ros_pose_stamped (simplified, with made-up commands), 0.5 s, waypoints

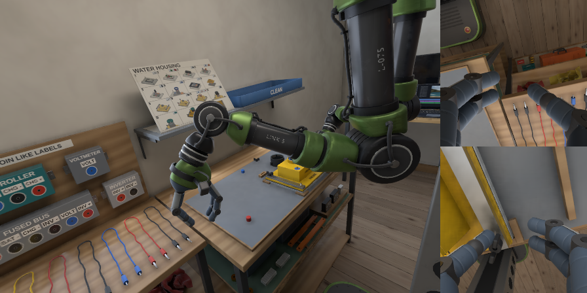R 356 -349 72, 2 9 -100, -25 -96 -9, 37, tips 0 -30 147, 12 24 147, -12 24 146. L 298 458 263, -1 1 -100, 33 94 1, 32, tips 0 25 145, 12 -24 147, -12 -24 147. Base. Camera -73 654 586, 74 -58 -35, -65 -74 -16
right_pose: {position: {x: 0.3555, y: -0.3494, z: 0.0715}, orientation: {x: -0.991, y: 0.128, z: -0.005, w: 0.046}}
right_gripper: {position: 0.0374}
right_thumb: {thumb_x: 0.0000, thumb_y: -0.0304, thumb_z: 0.1466}
right_index: {index_x: 0.0115, index_y: 0.0242, index_z: 0.1468}
right_middle: {middle_x: -0.0115, middle_y: 0.0240, middle_z: 0.1465}
left_pose: {position: {x: 0.2984, y: 0.4580, z: 0.2632}, orientation: {x: -0.166, y: -0.986, z: -0.004, w: 0.004}}
left_gripper: {position: 0.0316}
left_thumb: {thumb_x: 0.0000, thumb_y: 0.0246, thumb_z: 0.1454}
left_index: {index_x: 0.0115, index_y: -0.0241, index_z: 0.1468}
left_middle: {middle_x: -0.0115, middle_y: -0.0241, middle_z: 0.1467}
base: {forward: 0.0000, left: 0.0000, turn_left: 0.000}

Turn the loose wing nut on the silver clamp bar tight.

right_pose: {position: {x: 0.3245, y: -0.3545, z: 0.0710}, orientation: {x: -0.991, y: 0.128, z: -0.005, w: 0.045}}
right_gripper: {position: 0.0296}
right_thumb: {thumb_x: 0.0000, thumb_y: -0.0224, thumb_z: 0.1452}
right_index: {index_x: 0.0115, index_y: 0.0247, index_z: 0.1462}
right_middle: {middle_x: -0.0115, middle_y: 0.0242, middle_z: 0.1465}
left_pose: {position: {x: 0.2984, y: 0.4578, z: 0.2632}, orientation: {x: -0.166, y: -0.986, z: -0.005, w: 0.004}}
left_thumb: {thumb_x: 0.0000, thumb_y: 0.0248, thumb_z: 0.1455}
left_index: {index_x: 0.0115, index_y: -0.0240, index_z: 0.1469}
base: {forward: 0.0001, left: -0.0001, turn_left: 0.000}
